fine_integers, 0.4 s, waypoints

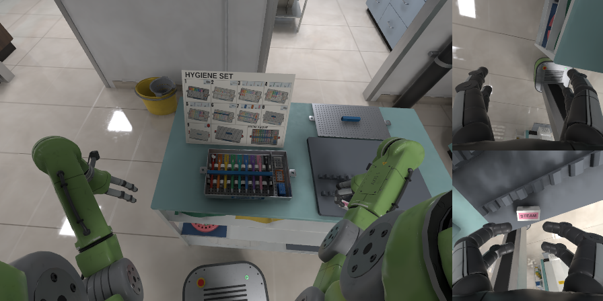R 294 -446 926, -21 12 -97, -52 -85 1, 44, tips 19 -30 130, 18 30 131, -18 30 130, -18 -30 130. L 381 334 988, 0 0 -100, 0 -100 0, 126, tips 18 74 147, 18 -74 147, -18 -74 147, -18 74 147. Base. Head -6 57. Camera 101 -7 1640, 54 -5 -84, -10 -100 0
29350,-44571,92640,-29430,8360,3696,4435,1858,-3005,13029,1842,3030,13101,-1842,2994,13007,-1842,-3024,13028,38145,33439,98759,-31404,11,15,12610,1842,7400,14657,1842,-7408,14653,-1842,-7408,14653,-1842,7408,14654,0,0,0,-986,9998

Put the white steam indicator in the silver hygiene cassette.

29102,-44785,89262,-29351,8316,3595,4403,1858,-2992,13080,1842,3005,13093,-1842,2935,13016,-1842,-3037,13028,38166,33426,98748,-31409,11,26,12610,1842,7402,14657,1842,-7410,14652,-1842,-7410,14652,-1842,7410,14652,9,14,4,-984,9998
